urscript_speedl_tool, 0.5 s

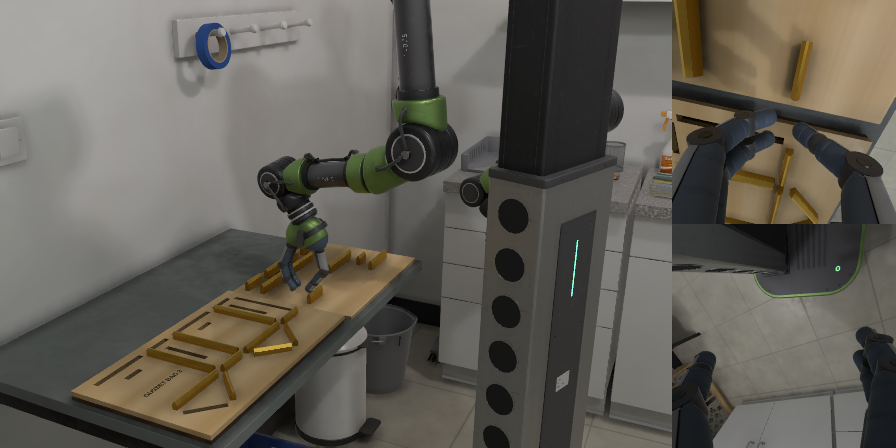R 432 680 1596, 19 96 -20, -65 28 70, 126, tips 0 -75 146, 12 74 147, -12 74 147. L -75 619 1439, -11 99 3, 92 11 -36, 15, tips 0 17 145, 12 -15 146, -12 -15 146. Base. Camera 1484, 0 32 95, 100 1 0

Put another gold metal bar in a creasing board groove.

speedl(in_tool([0.000, 0.000, 0.000, 0.00, 0.00, 0.00]), a=5) # right
rq_move(0) # right
set_thumb([0.000, 0.000, 0.000]) # right
set_index([0.000, 0.000, 0.000]) # right
set_middle([0.000, 0.000, 0.000]) # right
speedl(in_tool([0.051, 0.006, 0.006, -0.01, 0.01, 0.09]), a=5) # left
rq_move(225) # left
set_thumb([0.000, 0.000, 0.000]) # left
set_index([0.000, 0.000, 0.000]) # left
set_middle([0.000, 0.000, 0.000]) # left
set_base([0.000, 0.000, 0.000])
